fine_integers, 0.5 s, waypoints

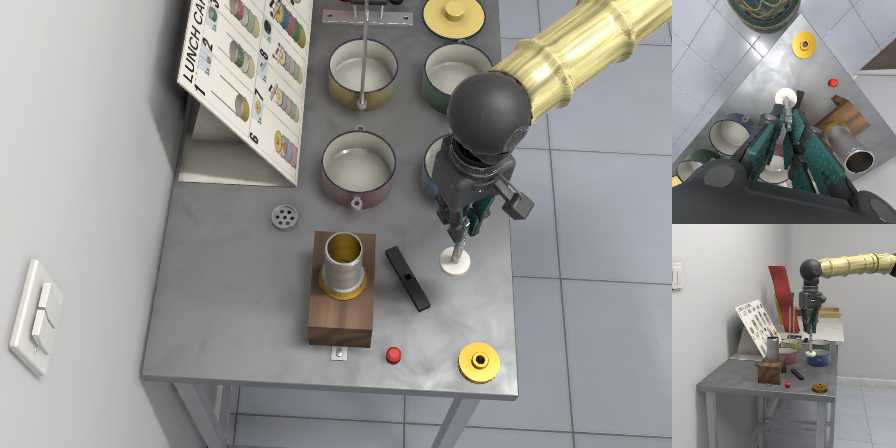R 594 -325 212, 0 0 -100, 85 53 0, 11. Base. Camera 700 206 1157, 5 -47 -88, -99 -12 1
59433,-32512,21194,-15210,-27475,69,1114,0,0,0

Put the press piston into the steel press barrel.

71243,-29553,29966,-6053,-30873,41,29,18,4,-2
